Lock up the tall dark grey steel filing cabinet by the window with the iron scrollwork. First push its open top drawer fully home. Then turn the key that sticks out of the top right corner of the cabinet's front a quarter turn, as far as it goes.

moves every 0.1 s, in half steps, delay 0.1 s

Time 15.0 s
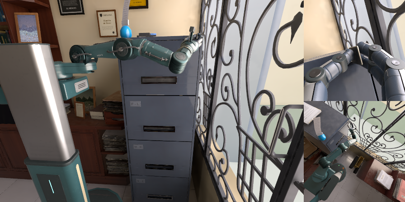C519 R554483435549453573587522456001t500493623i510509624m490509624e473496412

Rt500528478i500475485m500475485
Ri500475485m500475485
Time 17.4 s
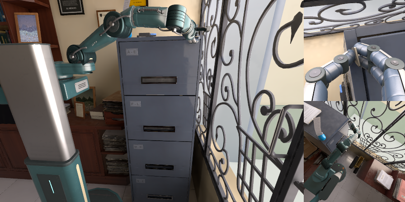C519 R555483435557519580485598488000t500496621i510506622m490508623e467474408

hold
R493498503t500520487i500483491m500480489
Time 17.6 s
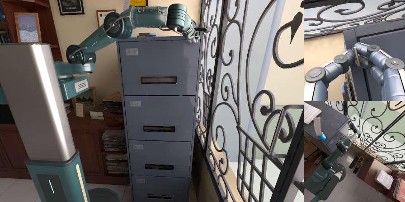C519 R555483435557520580482598488000t500496621i510506622m490508623e467474408

R491498499t500507496i500494497m500493497
R490498497t500499500i500501500m500501500
R491498493t500498500i500502500m500502500
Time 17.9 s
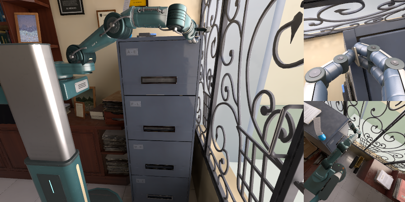C519 R555483435557520580482598488000t500495621i510506622m490508623e467474407

R487496481t500498500i500503500m500503500
R483498470t500497500i500504500m500504500
